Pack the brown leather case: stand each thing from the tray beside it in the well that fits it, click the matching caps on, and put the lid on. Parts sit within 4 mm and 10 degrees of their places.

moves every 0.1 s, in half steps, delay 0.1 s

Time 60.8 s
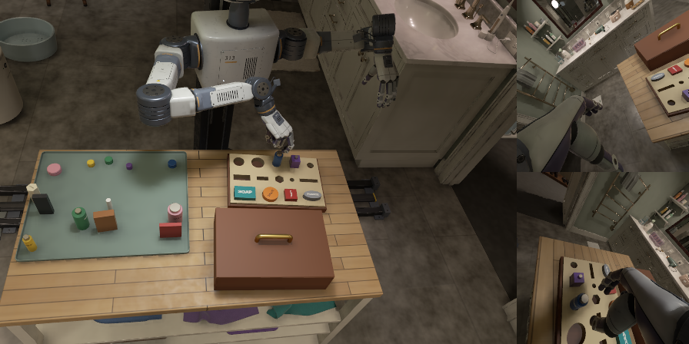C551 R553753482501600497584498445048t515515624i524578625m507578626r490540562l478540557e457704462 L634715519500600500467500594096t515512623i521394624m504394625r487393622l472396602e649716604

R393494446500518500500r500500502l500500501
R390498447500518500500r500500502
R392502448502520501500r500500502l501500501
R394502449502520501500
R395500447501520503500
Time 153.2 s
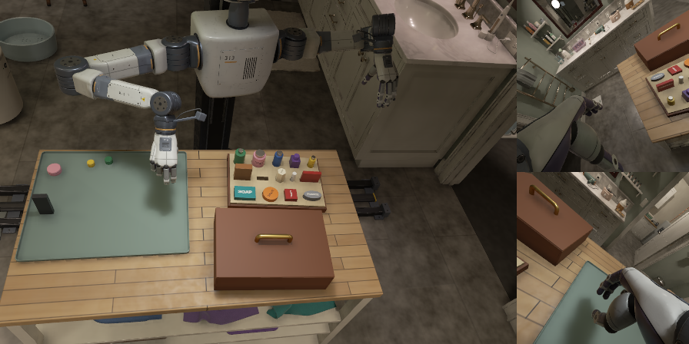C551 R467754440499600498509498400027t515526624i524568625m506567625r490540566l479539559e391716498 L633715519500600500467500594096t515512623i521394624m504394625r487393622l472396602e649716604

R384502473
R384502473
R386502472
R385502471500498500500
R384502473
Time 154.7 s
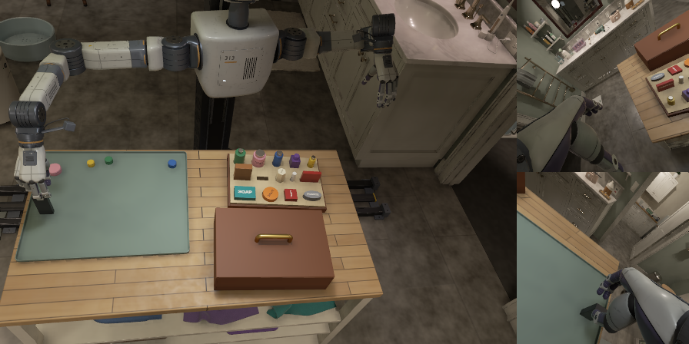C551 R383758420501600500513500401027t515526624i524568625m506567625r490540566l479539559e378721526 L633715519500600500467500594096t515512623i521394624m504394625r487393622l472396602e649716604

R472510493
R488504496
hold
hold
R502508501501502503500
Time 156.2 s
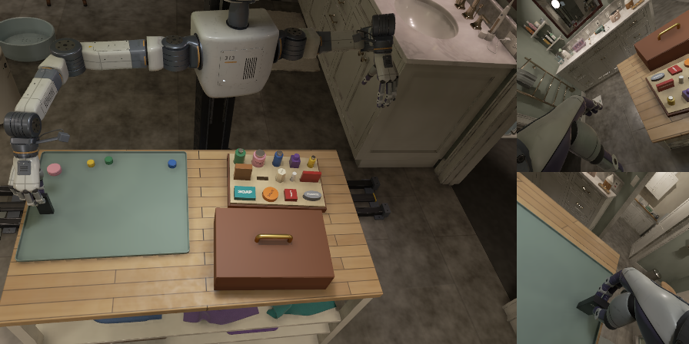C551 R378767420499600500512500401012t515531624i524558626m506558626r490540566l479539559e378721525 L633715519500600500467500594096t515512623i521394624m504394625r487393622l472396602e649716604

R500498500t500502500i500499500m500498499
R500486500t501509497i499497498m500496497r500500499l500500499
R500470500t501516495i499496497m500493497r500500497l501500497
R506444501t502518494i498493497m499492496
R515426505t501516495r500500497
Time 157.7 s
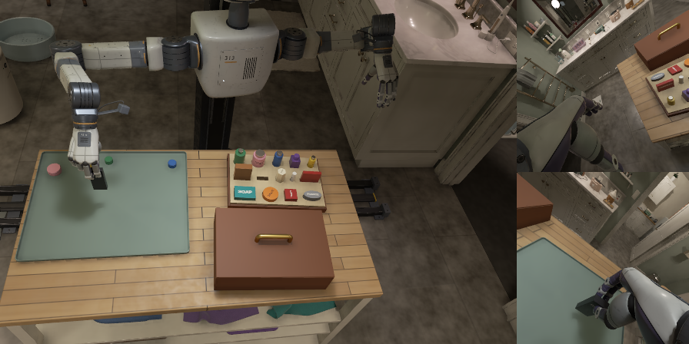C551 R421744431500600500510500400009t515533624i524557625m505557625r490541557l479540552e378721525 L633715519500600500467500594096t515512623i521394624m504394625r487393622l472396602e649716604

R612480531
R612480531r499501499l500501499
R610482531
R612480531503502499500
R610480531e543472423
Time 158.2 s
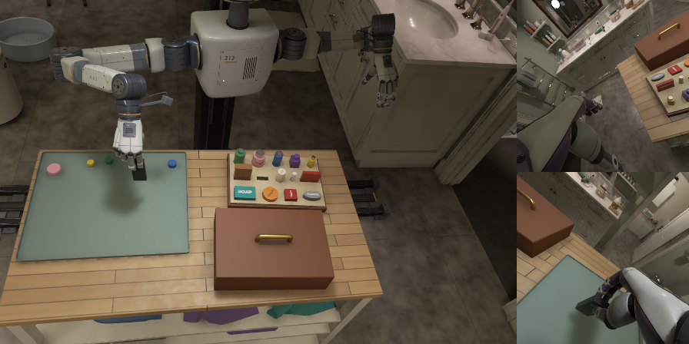C551 R449740439500600500509500400009t515533624i524557625m505557625r490542556l478542551e382718513 L633715519500600500467500594096t515512623i521394624m504394625r487393622l472396602e649716604

R613480530e549466420
R611480529500500500500e556466419
R610480531e565464419
R610480531500502500500e574462419
R612480531e584458421
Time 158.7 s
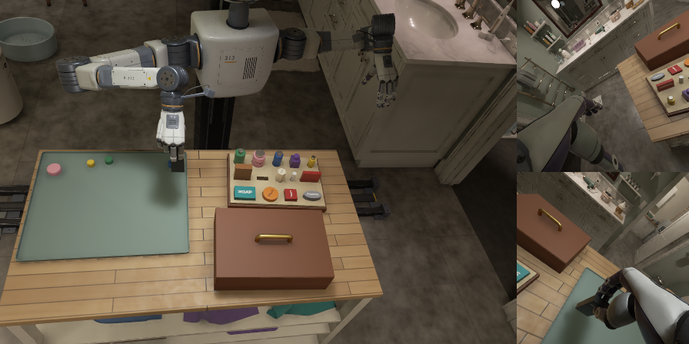C551 R477734447500600500508500400009t515533624i524557625m505557625r490542556l478542551e395710493 L633715519500600500467500594096t515512623i521394624m504394625r487393622l472396602e649716604

R612480531e592456428
R612480531
R610480531
R610482531
R612488531501502498500e612450464
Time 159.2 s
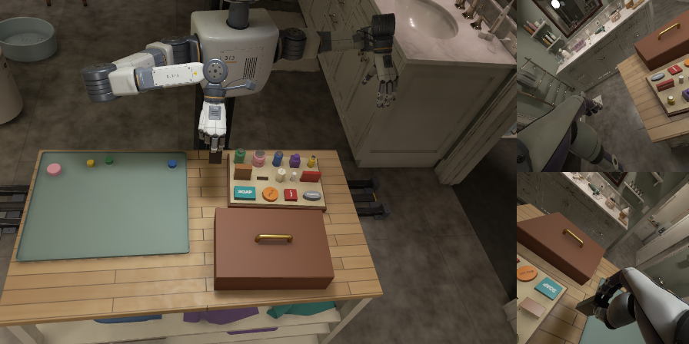C551 R506729455500600500507500400009t515533624i524557625m505557625r490542556l478542551e420699474 L633715519500600500467500594096t515512623i521394624m504394625r487393622l472396602e649716604

R612496531e612444478
R612508531e614456483
R608524530e614482483
R598550527e606504484
R585570522t500515495r500501500e594518487
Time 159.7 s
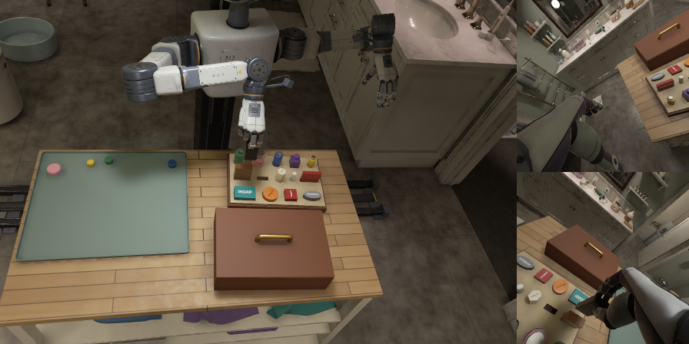C551 R534732462500600501506501400009t515533624i524557625m505557625r490542556l478542551e448689467 L633715519500600500467500594096t515512623i521394624m504394625r487393622l472396602e649716604

R564582519
R545588513498502499500
R525582508
R510568503
R500546500
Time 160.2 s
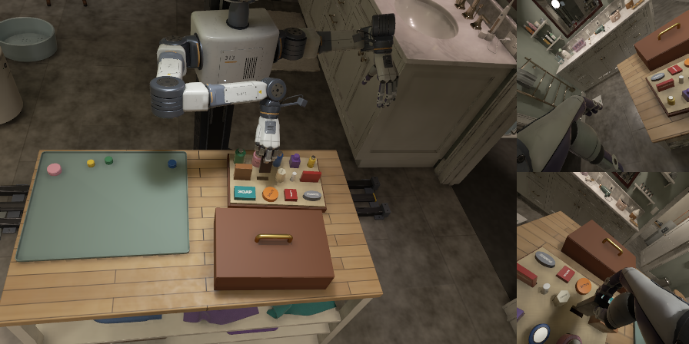C551 R547752466500600500505500400009t515533624i524557625m505557625r490543556l478542551e466697464 L634715519500600500467500594096t515512623i521394624m504394625r487393622l472396602e649716605

R497528501
R500512500
hold
hold
hold
R502502501500500504500
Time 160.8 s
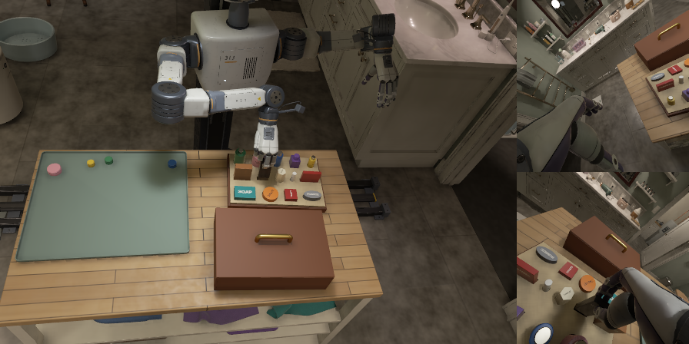C551 R547757466500600500505500400009t515533624i524557625m505557625r490543556l478542551e467701463 L633715519500600500467500594096t515512623i521394624m504394625r487393622l472396602e649716605

R504506500499500506500
R504510500499498506500
R503512499
R500518500
R500522500e503506499
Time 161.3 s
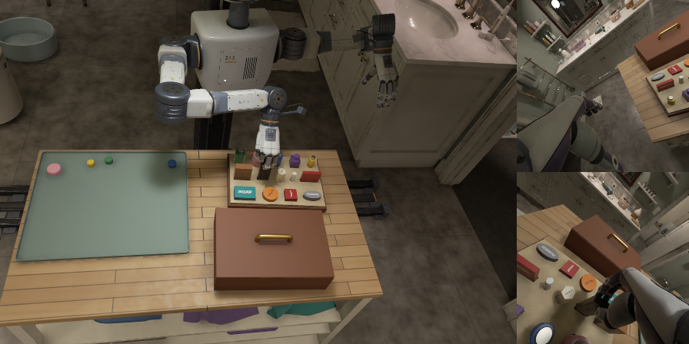C551 R547759466496600499506500400009t515533624i524557625m505557625r490543556l478542551e469701463 L634715519500600500467500594096t515512623i521394624m504394625r487393622l472396602e649716605

R500524500e503506499
R500522500
R500518500
R500512500
hold
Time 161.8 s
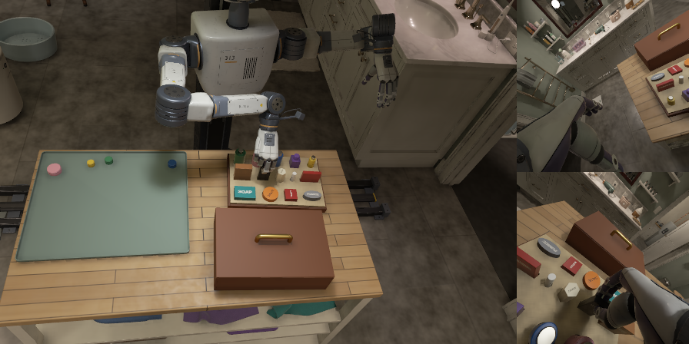C551 R547765466496600500506500400009t515533624i524557625m505557625r490543556l478542551e470703463 L633715519500600500467500594096t515512623i521394624m504394625r487393622l472396602e649716604

hold
hold
Rt500508498i499496499m500496498
R500498500t500501500i500499500m500499500
Rt500498500i500502500m500502500
R500496500t500496500i500504500m500504500
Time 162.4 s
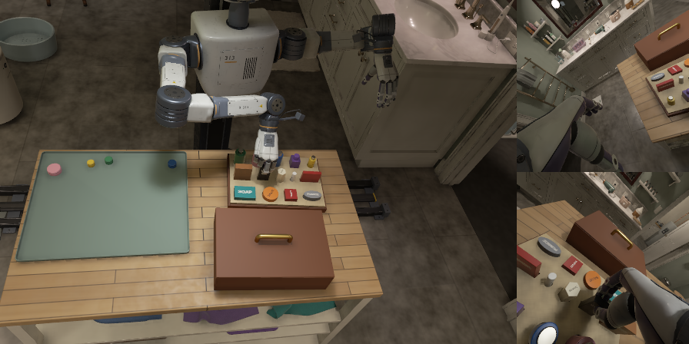C551 R547765466497600500506500400010t515532624i524557625m506557625r490543556l478542551e470704463 L633715519500600500467500594096t515512623i521394624m504394625r487393622l472396602e649716605

R500484500t500495500i500508500m500508500r500499502l500499501
R498470499t500495500i500507500r500500504l501497503
R492452498500502500500t500499500r500499504l500499504
R479440492t501497500i500506500m501505500r500498506l501499503
R454450481t501496500i500506500m501506500r500498505l501499506e445472504
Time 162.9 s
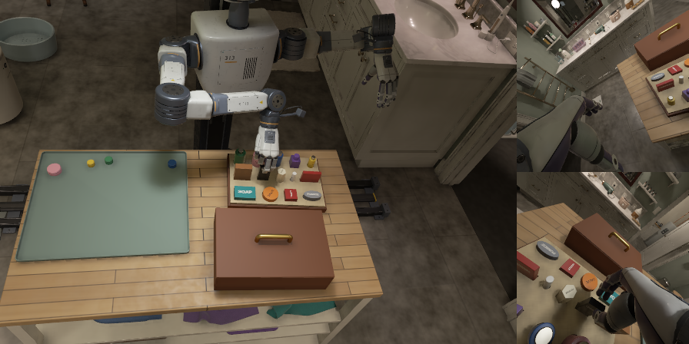C551 R547760465497600499506500400024t514526624i524565625m506565626r490542559l478540553e469701463 L633715519500600500467500594096t515512623i521394624m504394625r487393622l472396602e649716605

R428470470500502500500r500499504e416482503
R406486464t500497500i500503500e394496505
R395494463501504498500r500500502e383508511
R392500466e377512519
R390504469500504500500
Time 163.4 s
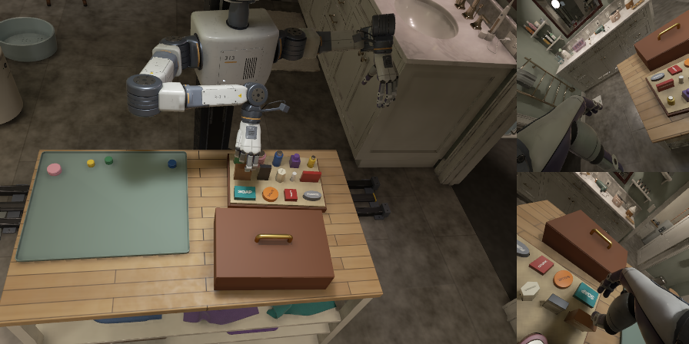C551 R528752458497600500504500400034t515522624i524572625m507571626r490540565l479539559e447698465 L633715519500600500467500594096t515512623i521394624m504394625r487393622l472396602e649716605

R388510473
R388516477500504500500
R388520482
R389520485500504500500e387526564
R389522489500504500500
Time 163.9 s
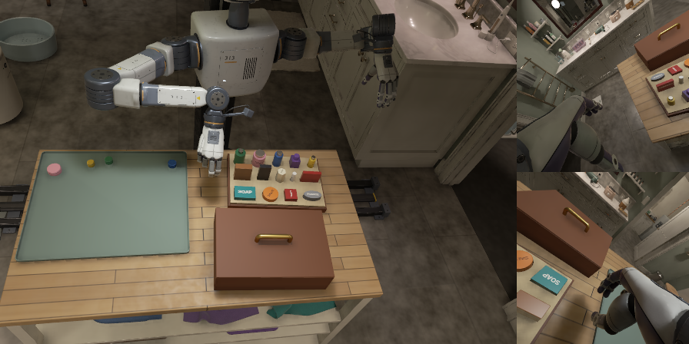C551 R500755452498600500501500400034t515522624i524572625m507571626r490540566l479539559e417705475 L633715519500600500467500594096t515512623i521394624m504394625r487393622l472396602e649716605

R390520492500504500500
R387522497
R386520499500504500500
R386522503
R389520507500504500500
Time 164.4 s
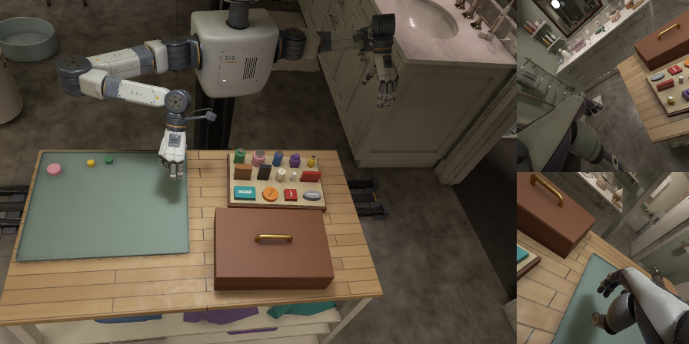C551 R472760451498600500498500400034t515522624i524572625m507571626r490540566l479539559e391714497 L633715519500600500467500594096t515512623i521394624m504394625r487393622l472396602e649716605

R390520514500504500500
R391520517500504500500
R389520520501504498500e463538631
R390520523e475538631
R392520528500504500500e485538629
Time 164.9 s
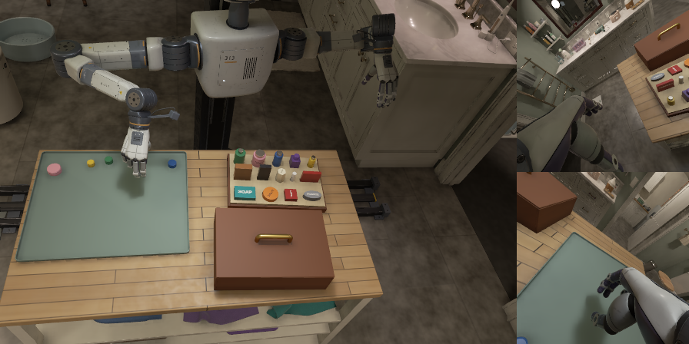C551 R443765454499600500495500400034t515522624i524572625m507571626r490540566l479539559e378723528 L633715519500600500467500594096t515512623i521394624m504394625r487393622l472396602e649716604

R393520531500504500500e497532622
R394522534e505528619
R394524537500504500500e512524614
R402530538
R412534537500504500500
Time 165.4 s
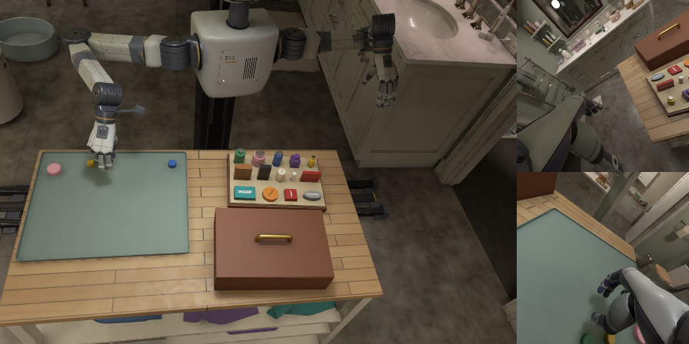C551 R416771462500600500492500400034t515522624i524572625m507571626r490540566l479539559e377731559 L633715519500600500467500594096t515512623i521394624m504394625r487393622l472396602e649716605

R430534532
R445528526
R462518517
R478512509e506508519
R491506504
